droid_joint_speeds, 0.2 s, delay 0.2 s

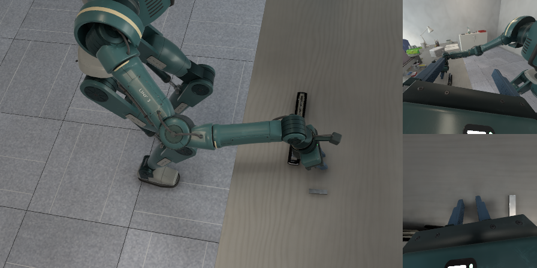R joints 51 36 -39 63 -127 70 -4, 647 -339 18, 42 11 -90, 25 -97 0, 27. L joints 48 32 -22 96 127 -80 112, 441 82 332, -21 -98 -7, -93 22 -31, 110. Torso joints 311. Camera 568 -1013 1270, -19 48 -85, 97 20 -10

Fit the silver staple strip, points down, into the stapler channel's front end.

[0.06, 0.07, 0.02, 0.07, 0.02, 0.11, 0.06, 0.54, 0.00, 0.00, 0.00, 0.00, 0.00, 0.00, 0.00, 0.00, 0.000]
